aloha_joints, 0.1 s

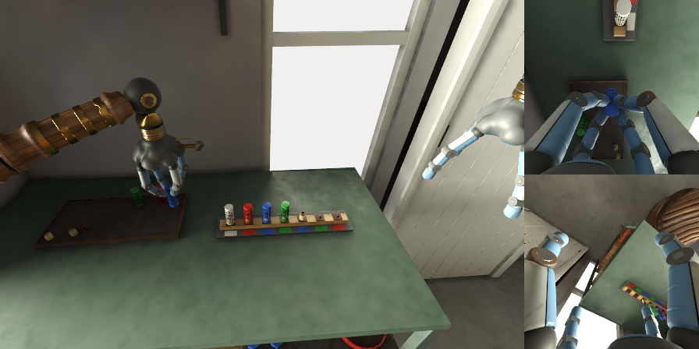R joints 70 104 -75 100 107 -101 -56, 627 -440 311, 0 0 -100, 0 100 0, 195, tips 0 -110 179, 109 0 179, 0 109 179, -109 0 179. L joints 58 89 -80 103 91 -100 100, 672 344 169, 0 0 -100, -57 -82 0, 20, tips 0 19 178, 19 0 178, 0 -20 178, -20 0 178. Torso joints 255. Base. Camera 122 9 664, 79 8 -61, 10 -99 0
[1.019, 1.547, -1.392, 1.799, 1.586, -1.749, 1.738, 0.10, 0.000, 0.019, 0.178, 0.019, 0.000, 0.178, 0.000, -0.020, 0.178, -0.020, 0.000, 0.178, 1.219, 1.818, -1.315, 1.750, 1.864, -1.768, -0.978, 1.00, 0.000, -0.110, 0.179, 0.109, 0.000, 0.179, 0.000, 0.109, 0.179, -0.109, 0.000, 0.179, 0.255, 0.000, 0.000, 0.000]

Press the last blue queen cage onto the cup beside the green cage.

[0.929, 1.555, -1.386, 1.798, 1.598, -1.749, 1.828, 0.02, 0.000, 0.004, 0.170, -0.001, 0.000, 0.166, 0.000, 0.003, 0.165, 0.001, 0.000, 0.166, 1.219, 1.817, -1.315, 1.750, 1.864, -1.768, -0.978, 1.00, 0.000, -0.110, 0.179, 0.109, 0.000, 0.179, 0.000, 0.109, 0.179, -0.109, 0.000, 0.179, 0.257, 0.000, 0.000, 0.000]
